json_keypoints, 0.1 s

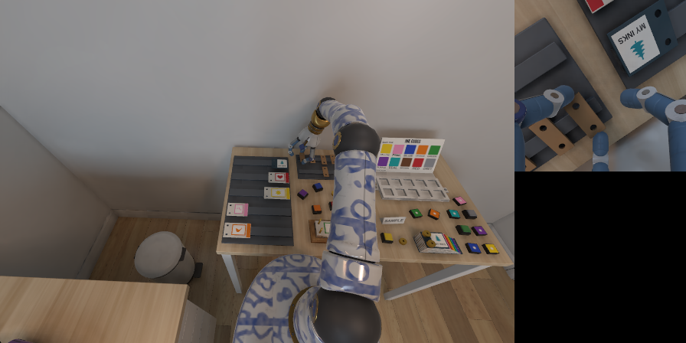R 676 -17 40, -1 25 -97, 88 46 12, 55, tips 0 -38 146, 27 16 145, -32 19 146. Base. Camera 16 153 743, 62 1 -78, 2 -100 0
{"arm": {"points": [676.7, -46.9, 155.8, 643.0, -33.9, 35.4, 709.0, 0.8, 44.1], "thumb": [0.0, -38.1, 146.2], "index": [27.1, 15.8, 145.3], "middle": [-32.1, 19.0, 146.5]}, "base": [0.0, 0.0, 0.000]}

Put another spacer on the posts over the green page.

{"arm": {"points": [661.8, -47.9, 179.3, 634.9, -31.2, 59.7, 687.7, -3.7, 66.7], "thumb": [0.0, -34.2, 145.3], "index": [26.7, 15.7, 145.2], "middle": [-28.1, 13.0, 145.3]}, "base": [-0.2, -0.1, 0.000]}
